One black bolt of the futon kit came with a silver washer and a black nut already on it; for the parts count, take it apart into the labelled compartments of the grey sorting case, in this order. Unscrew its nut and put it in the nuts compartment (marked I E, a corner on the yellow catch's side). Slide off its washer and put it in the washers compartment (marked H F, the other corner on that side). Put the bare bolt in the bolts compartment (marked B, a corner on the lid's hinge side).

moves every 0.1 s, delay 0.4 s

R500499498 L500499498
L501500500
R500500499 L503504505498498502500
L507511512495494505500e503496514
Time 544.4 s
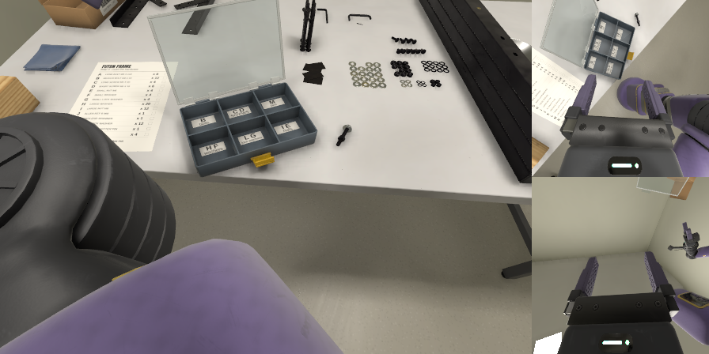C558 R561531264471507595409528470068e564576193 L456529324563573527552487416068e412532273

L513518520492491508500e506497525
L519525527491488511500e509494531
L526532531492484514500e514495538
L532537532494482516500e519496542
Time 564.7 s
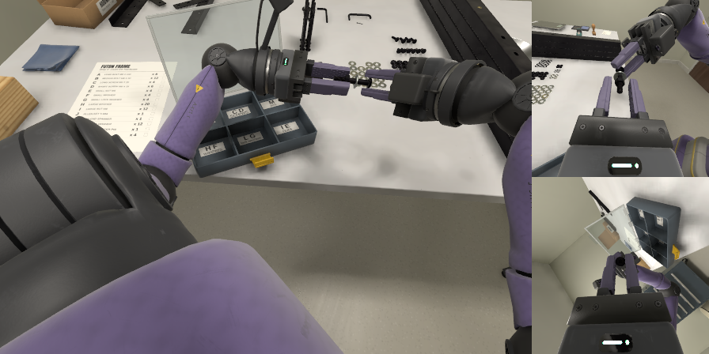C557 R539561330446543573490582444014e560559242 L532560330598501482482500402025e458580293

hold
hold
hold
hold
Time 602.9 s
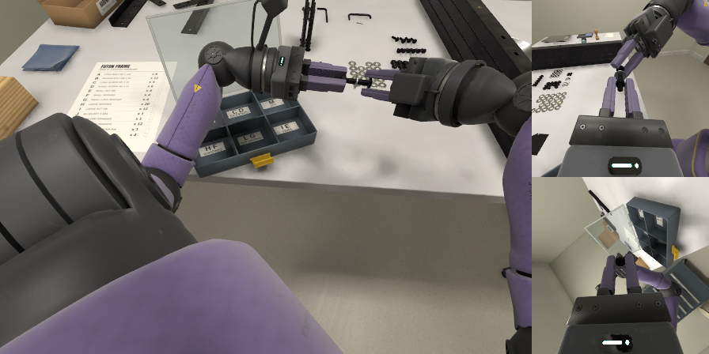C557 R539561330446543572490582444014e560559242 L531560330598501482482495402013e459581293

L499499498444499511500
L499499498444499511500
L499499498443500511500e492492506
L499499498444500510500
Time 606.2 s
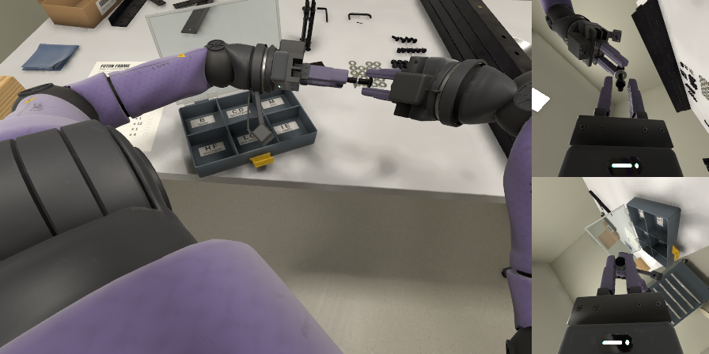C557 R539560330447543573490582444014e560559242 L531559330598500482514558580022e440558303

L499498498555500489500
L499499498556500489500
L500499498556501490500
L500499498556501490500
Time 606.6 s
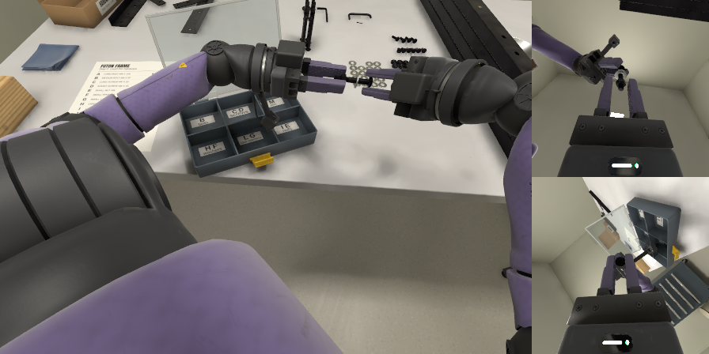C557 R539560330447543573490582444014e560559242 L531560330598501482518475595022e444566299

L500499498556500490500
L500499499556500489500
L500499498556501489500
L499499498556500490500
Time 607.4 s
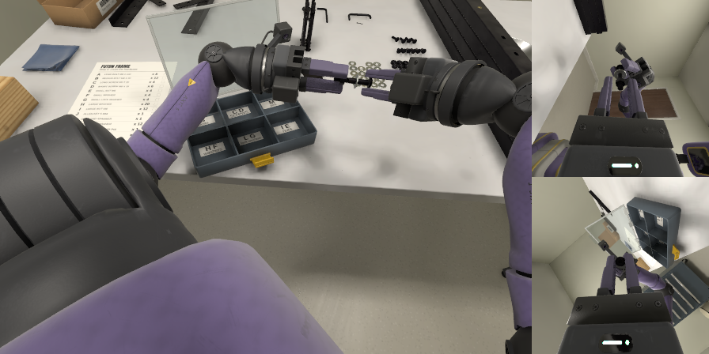C557 R539561330447543573490582444014e560559242 L531560330598501482492414450022e454577294

L500499498556501489500e515507498
L500499499556500489500
L500499498556500490500
L500499498556501490500
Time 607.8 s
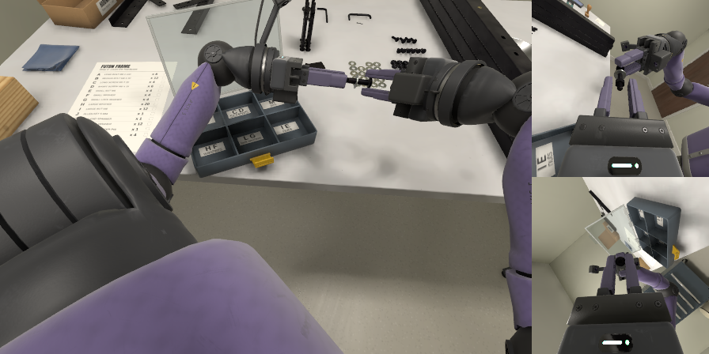C557 R539561330447543573490582444014e560559242 L531560330598501482482483403022e459580293

L500499498541501493500
L500499498518500497500
L499499499504500499500
L499499499
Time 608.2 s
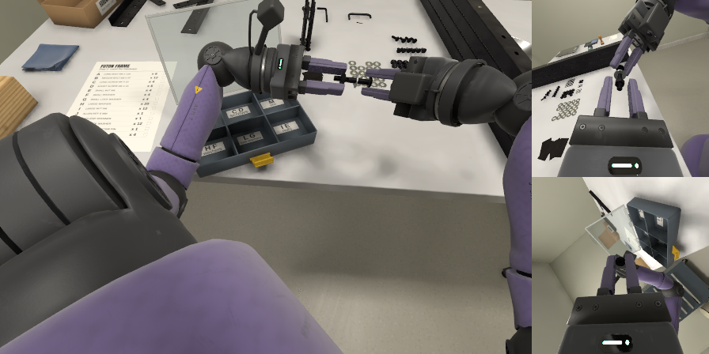C557 R539560330447543573490582444014e560559242 L531560330598501482486565425022e463582291

L500499498500500500487
L500499498
hold
hold
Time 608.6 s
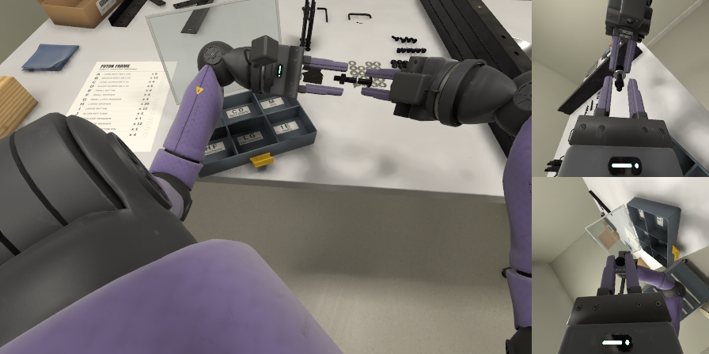C557 R539560330447543573490582444014e560559242 L531560330598501482488576436022e463582291

hold
hold
L500499498500500500490
hold
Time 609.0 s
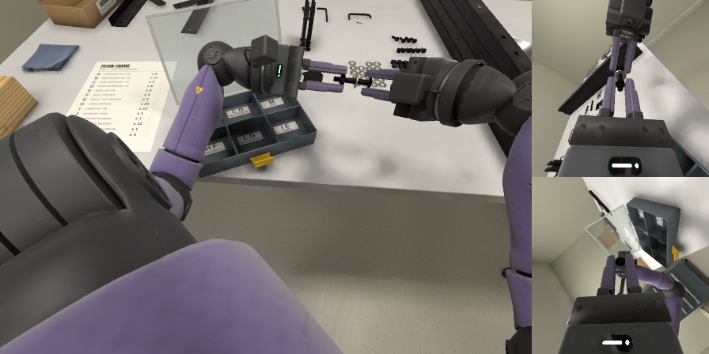C557 R539560330447543573490582444014e560559242 L531560330598501482488576436014e464582291

hold
L500499499485500503500
L499499499463500507500
L499499498449499509500
L500500498445499510500e495497503
L500499498445500510500
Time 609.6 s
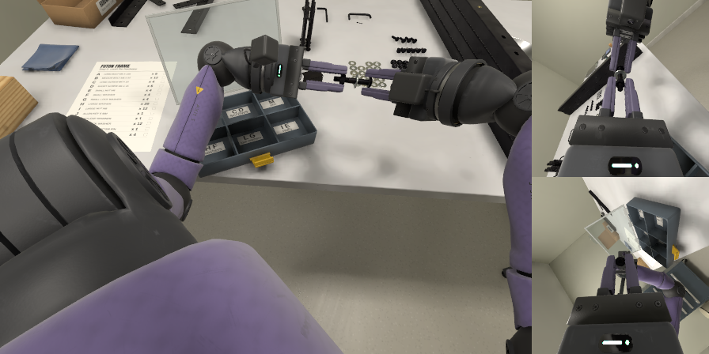C557 R539560330447543573490582444014e560559242 L531559330598501482487574434013e463582292

L500499498445500511500
L499500498445499511500
L499500498444499510500
L499499498444500510500e494494504
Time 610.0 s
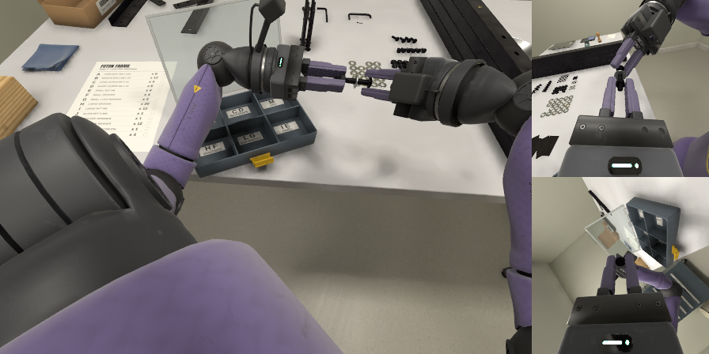C557 R539560330446543573490582444014e560559242 L531559330598500482482494402013e460581293

L500499498445500511500
L500499498445500511500
L499500498445500511500
L499499498445500510500
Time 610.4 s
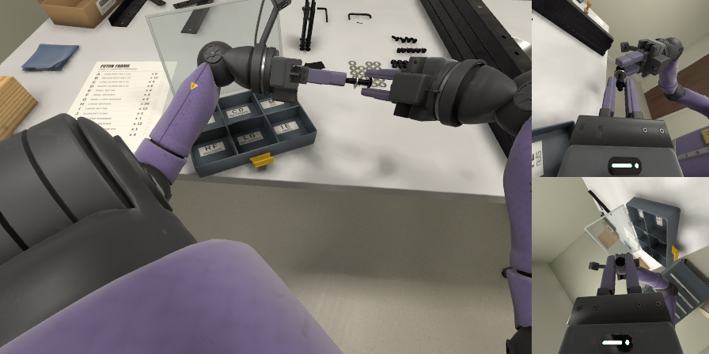C557 R539560330446543572490582444014e560559242 L531559330598500482488427433013e455578294

L499499498445499510500
L500499497445500511500
L499499498444500511500
L499499498445500511500e492487508
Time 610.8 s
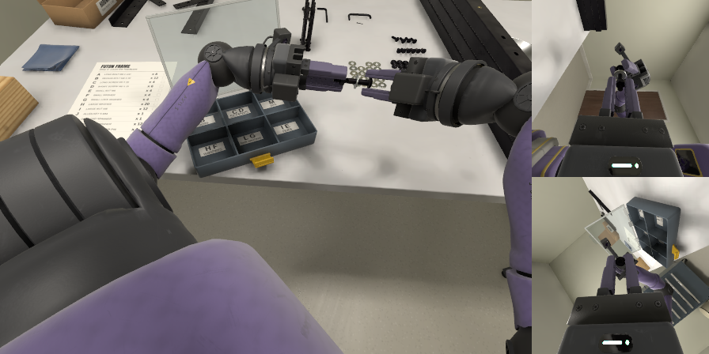C557 R539560330446543572490582444014e560559242 L531560330598501482503401511013e450574296

L499499498445500510500
L500499498445500510500
L500499498445500511500
L499499498445500511500
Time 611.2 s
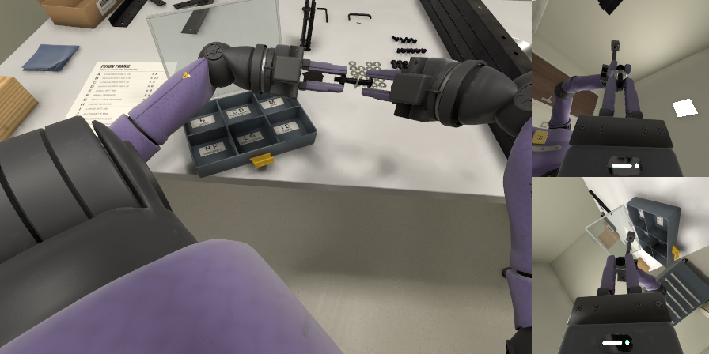C557 R539560330446543573489582444014e560559242 L531560330598501482516453587013e445568299

L499499498445500510500
L499498498445500510500
L499498498445500510500
L499499498459500508500e500489506
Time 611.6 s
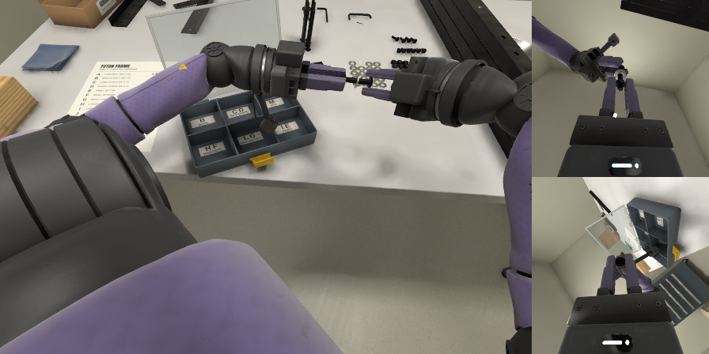C557 R539560330447543573490582444014e560559242 L531560330598501482516537591013e441560302

L499499498483500503500
L499499498497500500500
L499498498500500500500
hold
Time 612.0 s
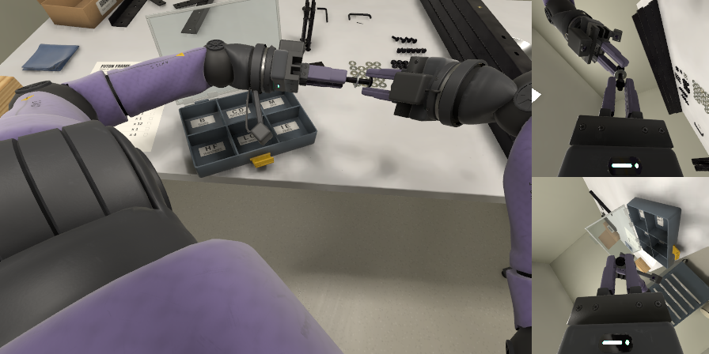C557 R539560330447543573490582444014e560559242 L531560330598501482506592539013e439553305

hold
hold
hold
hold
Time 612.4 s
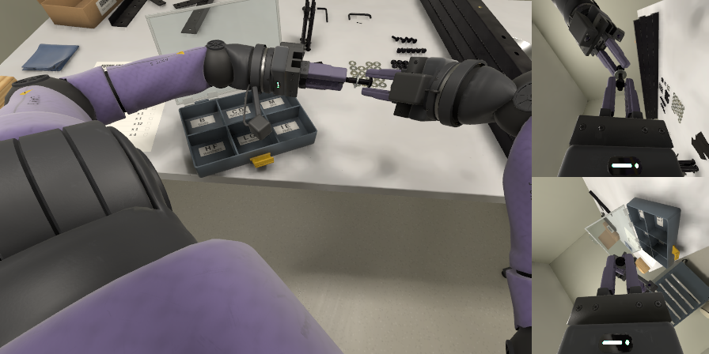C557 R539560330447543573490582444014e560559242 L531560330598501482506593536013e439553305

hold
L499499498500500500510
L499499498500500500509
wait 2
L499498497506500499500
L499498497527500495500
L499499498546500491500
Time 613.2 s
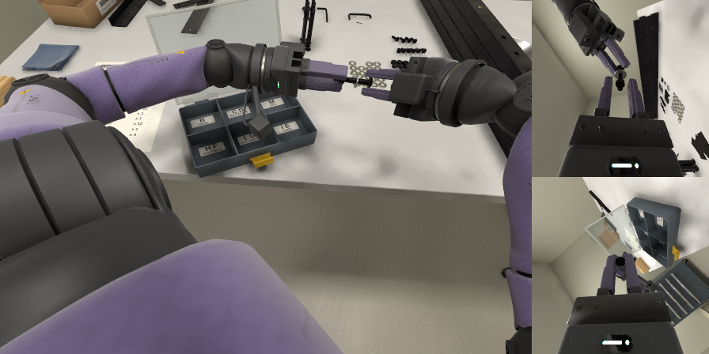C557 R539560330446543573490582444014e560559242 L531560330598501482506593536022e439553305

L499499498554501490500
L499499498556501490500
L499499498556500490500
L499499498556500490500
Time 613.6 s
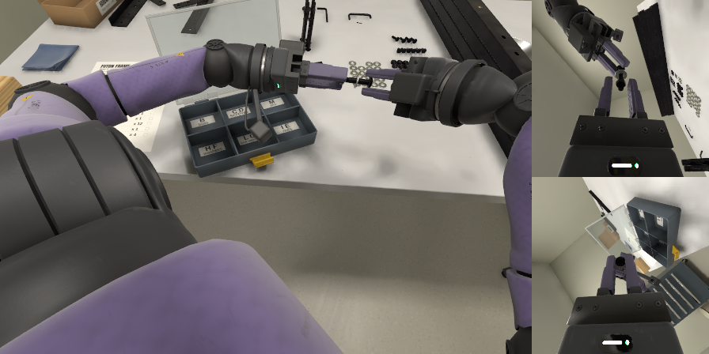C557 R539560330447543573490582444014e560559242 L531559330598500482513564575022e440556303

L500499498556500489500
L500499498555500489500e515520493
L500499498556500490500
L499499498556500490500
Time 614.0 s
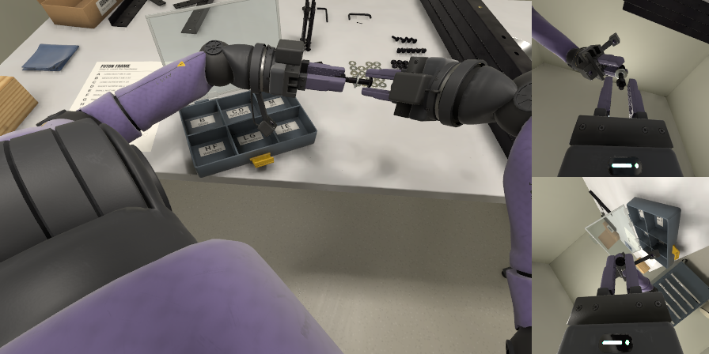C557 R539560330447543573490582444014e560559242 L530559330598501482518493598022e442564300

L499499498555501490500
L500499498556501490500
L500499499556500490500
L500499498556500489500
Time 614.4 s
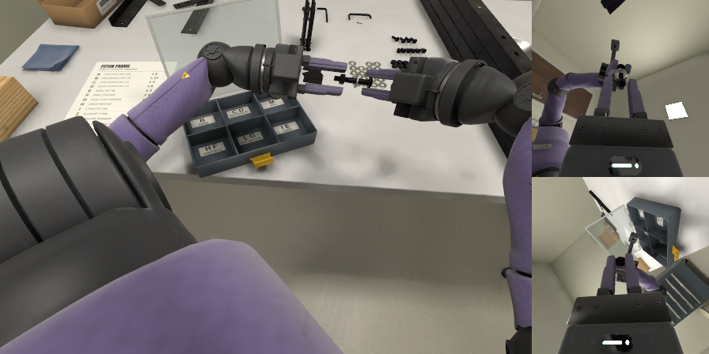C557 R539560330447543573490582444014e560559242 L530560330598501482510413549022e448572297

L500499498556501489500
L500499498556501490500
L500499498555500490500
L499499498556500489500e515508497
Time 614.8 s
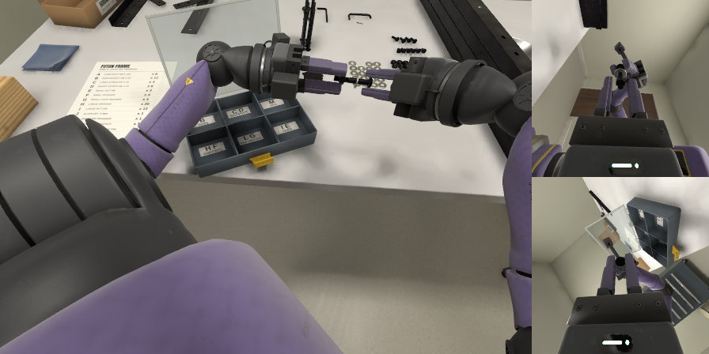C557 R539560330447543573490582444014e560559242 L530560330598501482494406466022e453576294

L499499499556501490500
L500499499556501490500
L500499498556501489500
L500499498556500489500
